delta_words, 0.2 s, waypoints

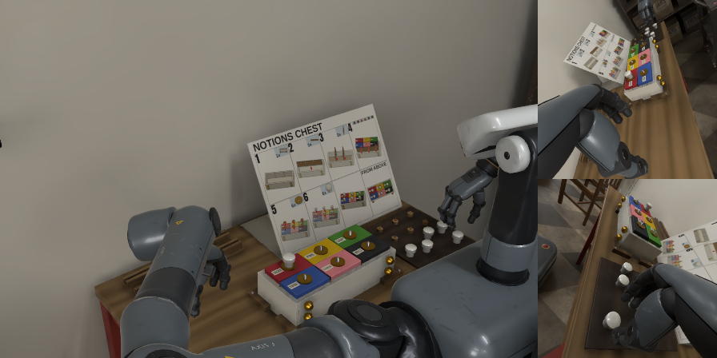R 483 863 1284, 0 100 0, -97 0 -26, 40, tips 17 19 123, 26 75 125, 6 75 125, -13 40 66. L -112 727 845, 0 100 1, -43 0 -90, 66, tips 17 -6 124, 27 -88 125, 6 -88 125, -13 -40 67. Base. Camera 936, 0 50 87, 100 0 0

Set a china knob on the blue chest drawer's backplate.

R left 1 up 1 open 1t500500500i500500500m500500500r500500500 L right 0 open 1t500500500i501499500r500500500 B500500500
